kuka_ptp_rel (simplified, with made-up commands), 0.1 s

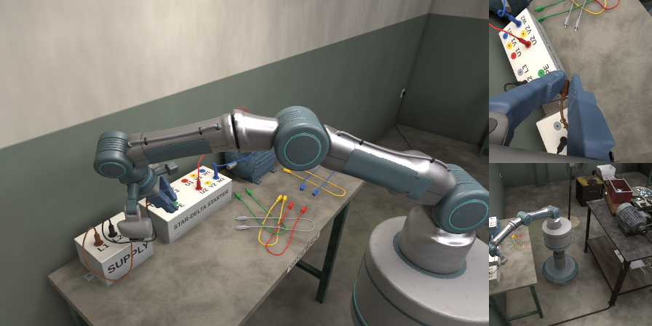R joints -58 63 40 -24 98 -1, 474 518 172, 16 -50 -85, -83 40 -39, 11. Torso joints 179. Base. Camera -196 765 731, 70 -50 -52, -56 -83 4

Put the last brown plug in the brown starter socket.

PTP_REL {A1 1.10, A2 -1.74, A3 1.89, A4 1.42, A5 -3.52, A6 4.16}
GRIP(5.4)
